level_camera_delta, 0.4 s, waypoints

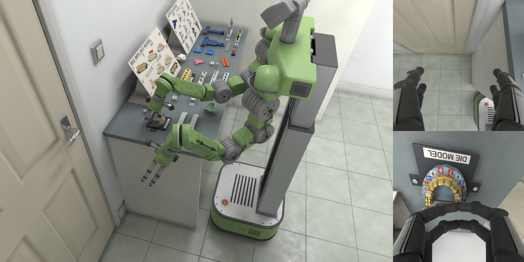R -207 1036 1099, -37 93 3, -9 0 -100, 0, tips 18 -6 129, 18 6 129, -18 6 131, -18 -5 131. L -139 959 729, -44 89 12, 27 0 96, 126, tips 18 74 147, 18 -74 147, -18 -74 147, -18 74 147. Base. Camera 1085, 2 71 70, 100 -3 0

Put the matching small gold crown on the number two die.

R501489501500500500515t500490502i500509501m500509500r500491500 L500500500 B500500500
